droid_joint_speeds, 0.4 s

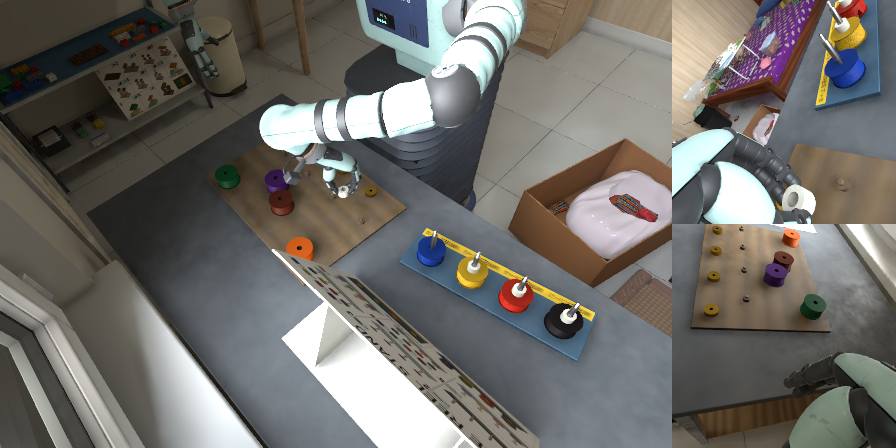R joints 40 94 -25 105 143 -93 12, 423 -367 901, -45 -3 -89, 64 69 -34, 81, tips 13 -10 103, 18 89 104, 3 90 105. L joints 100 46 -90 85 -120 136 -26, 486 173 841, 0 -1 -100, 83 -56 1, 14, tips 13 -27 104, 20 -55 105, 5 -51 105. Torso joints 161. Base. Camera 873 617 1500, -38 -47 -80, -72 70 -7

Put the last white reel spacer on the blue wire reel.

[0.00, 0.00, 0.00, 0.00, 0.01, 0.00, 0.00, 0.00, 0.000, 0.000, 0.000, 0.000, 0.000, 0.000, 0.000, 0.000, 0.000, 0.03, 0.63, -0.12, 0.30, -0.13, 0.04, -0.39, 1.00, 0.000, 0.000, 0.000, 0.000, 0.000, 0.000, 0.000, 0.000, 0.000, -0.001, 0.000, 0.000, 0.000]
